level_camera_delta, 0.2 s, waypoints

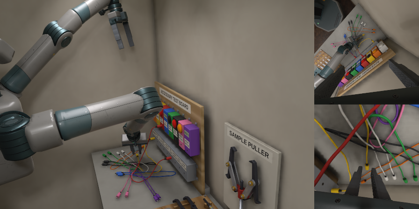R -153 665 1349, -2 80 60, -100 0 -4, 26. L -162 86 1395, 22 97 -6, 28 0 96, 128. Base. Camera 1572, -2 28 96, 100 6 0

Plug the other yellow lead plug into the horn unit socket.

R500515515 L500500500 B500500500
